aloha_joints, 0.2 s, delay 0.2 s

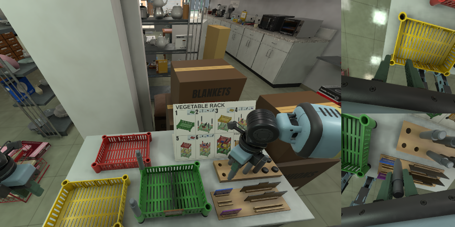R joints 109 63 -104 124 82 -79 35, 385 -286 188, 0 0 -100, 45 -89 0, 21. L joints 99 79 -91 119 -96 82 -141, 379 397 194, -1 0 -100, -3 -100 0, 32. Torso joints 467. Base. Head -7 40. Camera 158 -11 656, 76 -10 -64, -13 -99 0
[1.726, 1.380, -1.589, 2.083, -1.684, 1.433, -2.463, 0.29, 1.899, 1.105, -1.813, 2.172, 1.432, -1.374, 0.610, 0.19, 0.467, 0.000, 0.000, 0.000, -0.127, 0.697]

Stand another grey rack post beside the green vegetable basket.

[1.724, 1.379, -1.591, 2.082, -1.685, 1.432, -2.463, 0.29, 1.904, 0.967, -1.790, 2.347, 1.421, -1.422, 1.220, 0.00, 0.468, 0.000, 0.000, 0.000, -0.127, 0.697]
